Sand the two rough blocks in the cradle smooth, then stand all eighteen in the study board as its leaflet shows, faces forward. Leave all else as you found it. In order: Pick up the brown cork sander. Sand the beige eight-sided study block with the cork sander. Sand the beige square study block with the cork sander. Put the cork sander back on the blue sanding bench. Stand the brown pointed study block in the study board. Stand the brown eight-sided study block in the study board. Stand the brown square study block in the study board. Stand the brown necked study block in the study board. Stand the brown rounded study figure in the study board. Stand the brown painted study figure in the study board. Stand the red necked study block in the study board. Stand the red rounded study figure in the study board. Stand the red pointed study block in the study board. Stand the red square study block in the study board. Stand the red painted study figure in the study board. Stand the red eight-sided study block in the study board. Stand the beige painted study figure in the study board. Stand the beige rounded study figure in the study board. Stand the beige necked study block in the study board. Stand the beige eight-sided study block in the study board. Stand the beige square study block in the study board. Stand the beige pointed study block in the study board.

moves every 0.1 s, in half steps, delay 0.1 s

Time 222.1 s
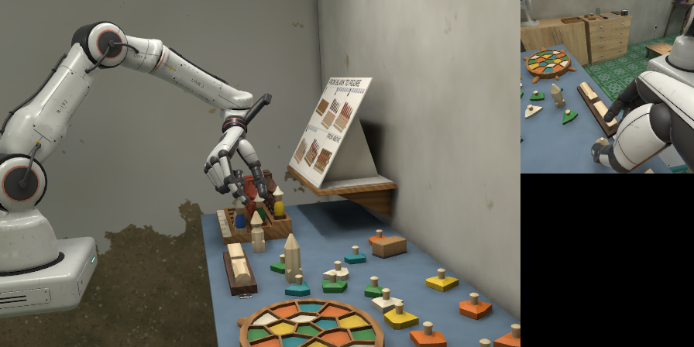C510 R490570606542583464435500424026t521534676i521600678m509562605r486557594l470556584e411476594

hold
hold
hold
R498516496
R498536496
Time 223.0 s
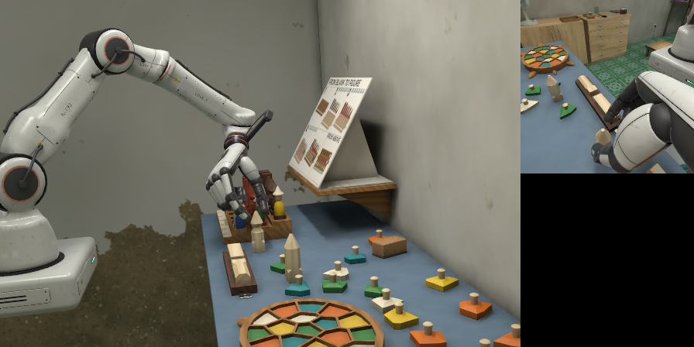C510 R490582606542583462434500425026t521534676i521600678m509562605r486557594l470556584e415481598

R498542498
R498532498
R498516498
hold
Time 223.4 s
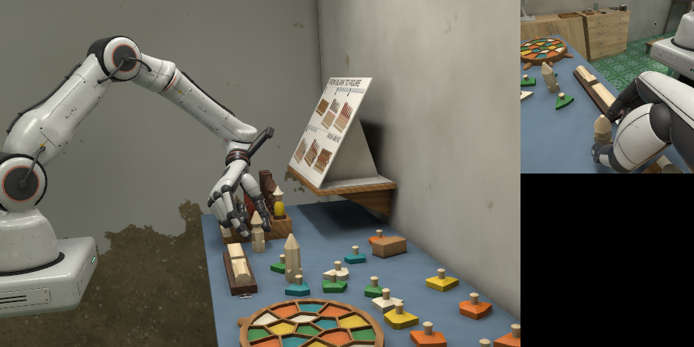C510 R490591606542583463434500425026t521534676i521600678m509562605r486557594l470556584e417484599

hold
hold
hold
Rt500504500i500495500
Rt501510500i501489500
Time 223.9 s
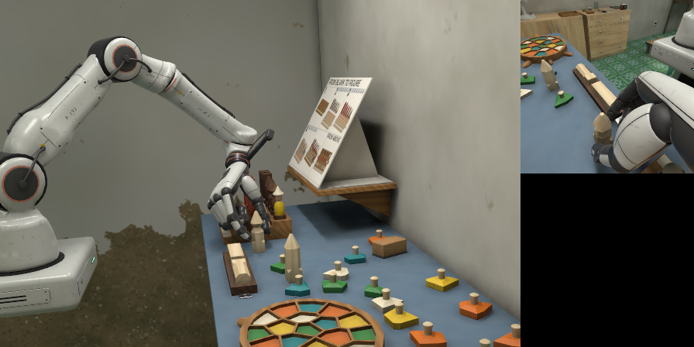C510 R490591606542583463434500425026t521534676i521600678m509562605r486557594l470556584e417484599

Rt501511500i501489500
Rt500504500i500495499m500500499
Rt500509498i501490497m500500496r500501496l500501497
Rt501516495i502483494m500500495r500500496l501501496
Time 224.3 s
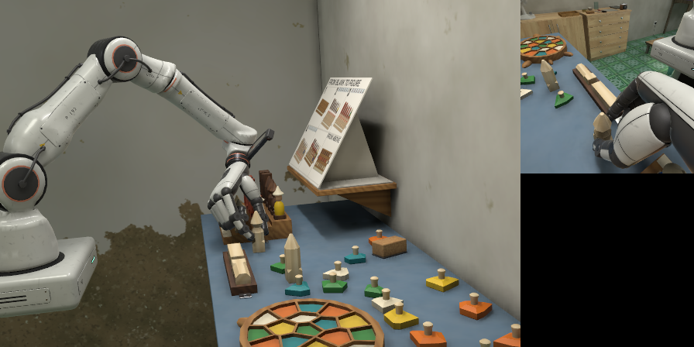C510 R490591606542583463434500425014t522541677i522591678m509562605r486557594l470556584e417484599

Rt502518495m500500495r500500496
Rt502519495i503482495m500500495r500500496l501501497
Ri503483495m500500496r500501496l501501497
Rm500500496r500501496l500501497
